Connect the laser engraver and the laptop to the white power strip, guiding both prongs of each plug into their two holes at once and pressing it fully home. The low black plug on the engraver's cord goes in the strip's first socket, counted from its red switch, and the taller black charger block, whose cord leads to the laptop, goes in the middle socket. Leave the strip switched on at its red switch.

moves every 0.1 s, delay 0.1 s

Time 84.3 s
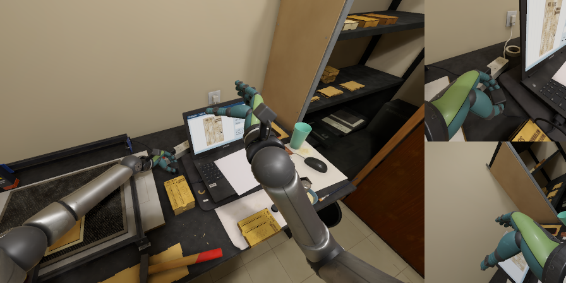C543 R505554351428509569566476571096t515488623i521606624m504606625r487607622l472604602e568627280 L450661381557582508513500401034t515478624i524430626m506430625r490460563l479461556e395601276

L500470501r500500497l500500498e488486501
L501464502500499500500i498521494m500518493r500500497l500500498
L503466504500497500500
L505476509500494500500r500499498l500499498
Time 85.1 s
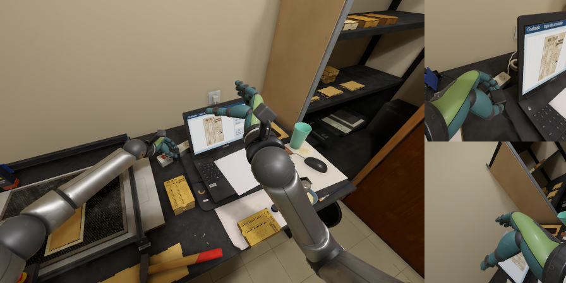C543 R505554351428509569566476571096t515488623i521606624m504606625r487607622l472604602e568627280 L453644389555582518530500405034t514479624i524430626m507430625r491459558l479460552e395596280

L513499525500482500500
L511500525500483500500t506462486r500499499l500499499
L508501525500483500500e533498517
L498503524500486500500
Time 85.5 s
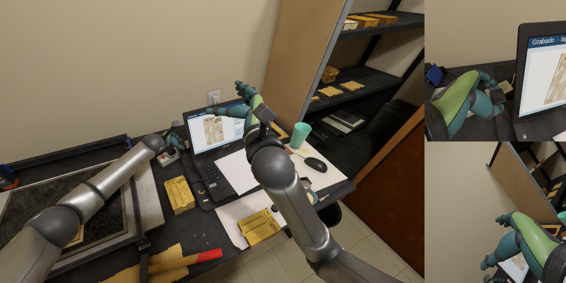C543 R505554351428509569566476571096t515488623i521606624m504606625r487607622l472604602e568627280 L458644400549582531554500416034t515479624i524430626m507430625r490458556l478458551e409599286

L489505523500489500500
L484507519500492501500
L485506514501495501500
L490503507
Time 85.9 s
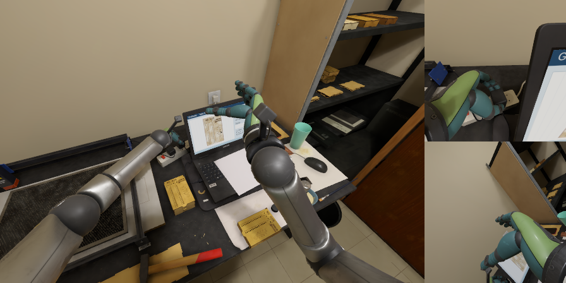C543 R505554351428509569566476571096t515488623i521606624m504606625r487607622l472604602e568627280 L453646409543582538566500425034t515479624i524430626m507430625r490458556l478458551e419596292

hold
hold
L500500500
hold
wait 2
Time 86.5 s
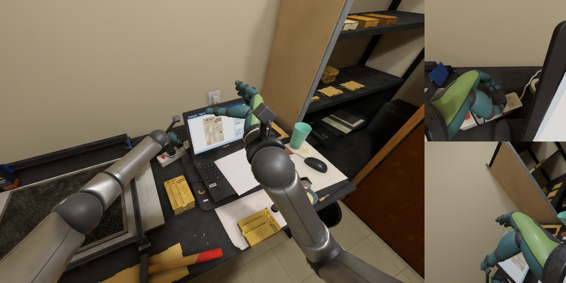C543 R505554351428509569566476571096t515488623i521606624m504606625r487607622l472604602e568627280 L451647411543582538566500425034t515479624i524430626m507430625r490458556l478458551e421596293

L499501500500501500500
L498503501500503500500
L498507501
L499510500
L500511499
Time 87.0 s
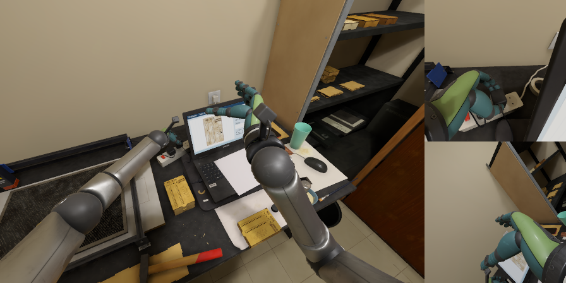C543 R505554351428509569566476571096t515488623i521606624m504606625r487607622l472604602e568627280 L451648411544582537564500424034t515479624i524430626m507430625r490458556l478458551e421595293

L500510499
L500510499
L500510498
L500512497
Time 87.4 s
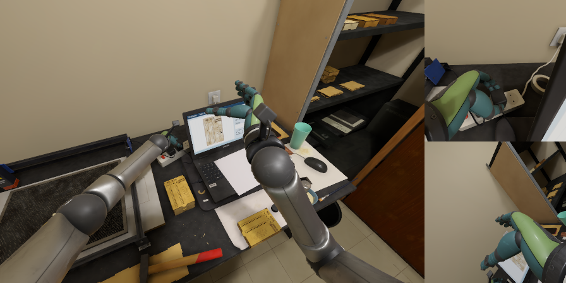C543 R505554351428509569566476571096t515488623i521606624m504606625r487607622l472604602e568627280 L451653411544582538564501423034t516479624i524430626m507430625r490458556l478458551e423597293

L500515497499500500500
L500519496
L500522495
L500522494
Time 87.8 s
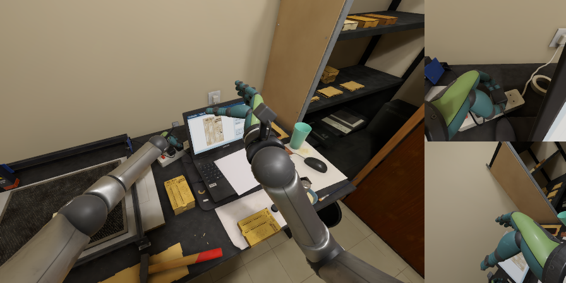C543 R505554351428508569566476571096t515488623i521606624m504606625r487607622l472604602e568627280 L451653411545581539564501423034t519479624i525430626m507431625r490458556l478458551e423597293

hold
hold
L501515497
L501509498
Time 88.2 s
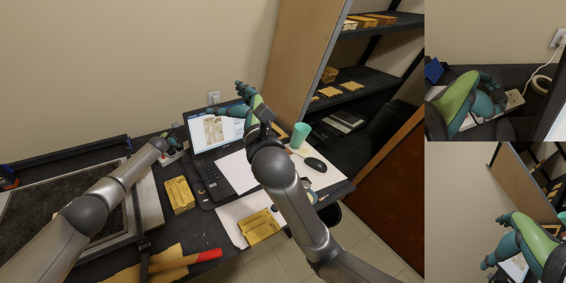C543 R505554351428508569566476571096t515488623i521606624m504606625r487607622l472604602e568627280 L451654411545580539564502423033t520478624i525429626m507430625r490458556l478458551e423598293

L501504499
L501500500
L500500502498503500500
L498501503499505500500
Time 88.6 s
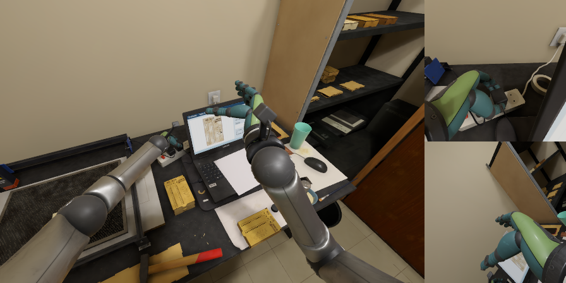C543 R505554351428509569566476571096t515488623i521606624m504606625r487607622l472604602e568627280 L451653411544581538564501423034t518478624i525429626m507430625r490458556l478458551e423597293

L497501505499507500500
L496501505499508500500
L496501505500508500500
L496501504500506500500
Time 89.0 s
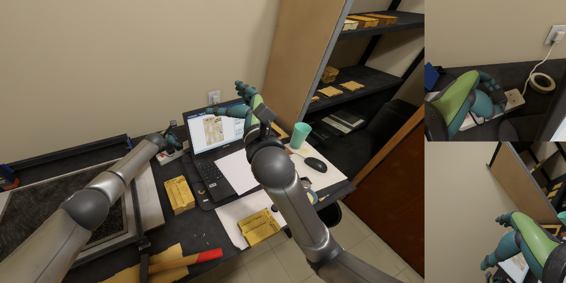C543 R505554351428509569566476571096t515488623i521606624m504606625r487607622l472604602e568627280 L450653412547582533558500418034t518479624i525430626m507430625r490458556l478458551e425594295

L498500502500503500500
L499500501
hold
hold
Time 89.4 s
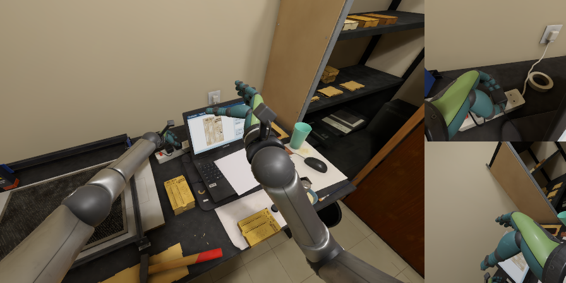C543 R505554351428508569566476571096t515488623i521606624m504606625r487607622l472604602e568627280 L449653413549582530552500414034t518479624i525429626m507430625r490458556l478458551e426592296

L500501500t502471491i498516496m499514495r500499500
Lt500490498i499506499m500505499
Lt500501500i500499500m500499500r500501500
Lt500501500m500499500r500501500
Lt500501500i500498500m500498500
Lt500501500i500498500m500498500
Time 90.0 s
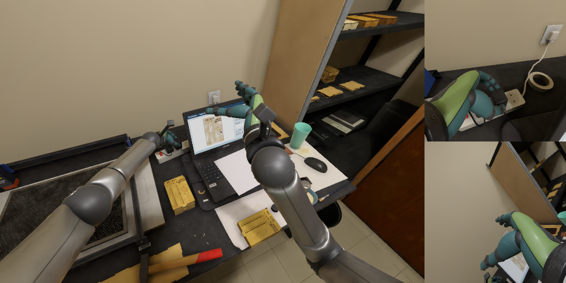C543 R505554351428509569566476571096t515488623i521606624m504606625r487607622l472604602e568627280 L449653413549582530552500414038t518482625i525428626m507429625r490458556l478458550e426592296

Lt499504500i500495500m500494500r500500501l500501501
Lt498506500i499493500m500492500r500502503l501503503
Lt498504500m500495500r500501506l500501504
Ll500501503
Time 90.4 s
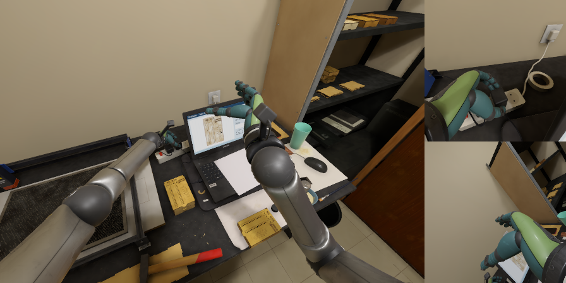C543 R505554351428509569566476571096t515488623i521606624m504606625r487607622l472604602e568627280 L449653413549582530552500414047t517485625i524423626m507423625r490459557l478459552e427592296

Lt499499500i500500499r500500503l500501505
Lr500500502l501501504
Lr500500502l501500504
Lr500500502
